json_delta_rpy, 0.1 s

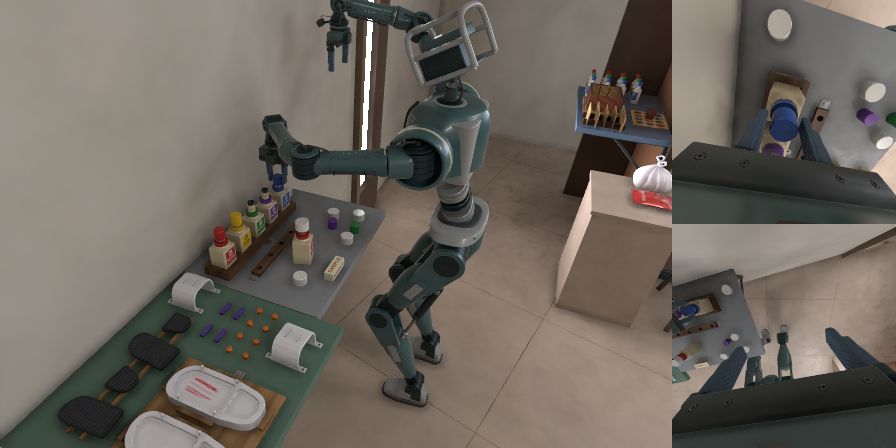R 505 -237 463, 0 0 -100, 0 -100 0, 110. L 569 136 148, 1 -1 -100, -100 -4 -1, 44. Base. Camera -225 1368 985, 34 -74 -58, -91 -42 1

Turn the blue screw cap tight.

{"left": {"rotation": {"roll": 0.1, "pitch": -0.1, "yaw": 6.3}, "grip": 0.04}}
